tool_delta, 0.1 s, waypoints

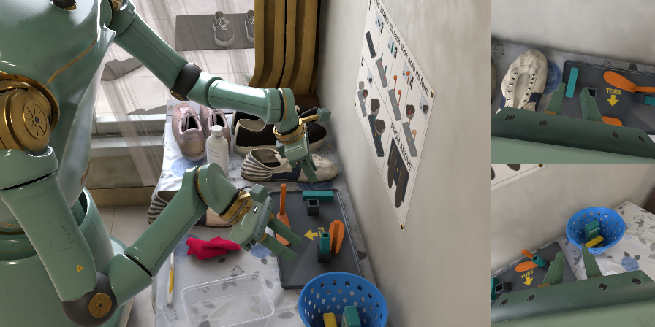R 88 871 810, 79 57 -22, -28 0 -96, 32. L 157 934 1109, 42 91 -1, -1 -1 -100, 30. Base. Camera 1028, 0 63 77, 100 0 0

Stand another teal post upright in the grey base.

R500501500 L500500499500500500500 B500500499
